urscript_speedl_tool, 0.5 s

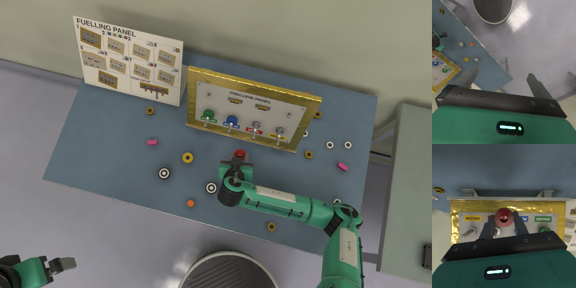R 84 1173 270, 19 69 69, -98 14 13, 40. L -338 690 -80, 0 100 0, -91 0 -43, 110. Base. Camera 1324, 0 97 26, 100 0 0

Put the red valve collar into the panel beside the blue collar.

speedl(in_tool([-0.056, -0.059, -0.054, 0.07, -0.66, 0.30]), a=5) # right
rq_move(186) # right
speedl(in_tool([0.000, 0.000, 0.000, 0.00, 0.00, 0.00]), a=5) # left
rq_move(0) # left
set_base([0.000, 0.000, 0.000])
